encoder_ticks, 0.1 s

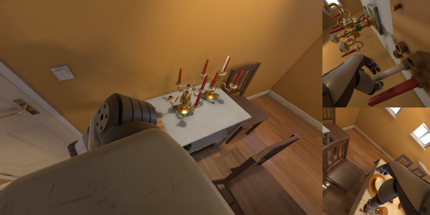R joints 56 77 -29 120 -105 86 -146, 487 -364 1316, 1 1 -100, 100 3 1, 96, tips 15 -12 123, 21 106 124, 4 106 125, -13 107 122, -28 104 102. L joints -41 18 23 91 -87 -28 50, 220 643 896, 3 96 -29, -100 3 0, 28, tips 15 -25 124, 24 -68 126, 7 -68 125, -10 -40 66, -21 -39 59. Torso joints 894. Base. Head 66 50. Camera 81 71 1601, 26 59 -77, 92 -40 0
2684,2922,1715,3408,856,3026,388,96,15,-12,123,21,106,124,4,106,125,-13,107,122,-28,104,102,1576,2256,2315,3085,1056,1727,2620,28,15,-25,124,24,-68,126,7,-68,125,-10,-40,66,-21,-39,59,894,0,0,2048,2803,2617

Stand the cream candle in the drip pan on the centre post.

2684,2922,1715,3408,856,3026,388,96,15,-12,123,21,106,124,4,106,125,-13,107,122,-28,104,102,1579,2259,2312,3076,1050,1727,2630,28,15,-26,124,24,-69,126,7,-69,125,-10,-40,66,-21,-40,59,894,0,0,2048,2803,2617
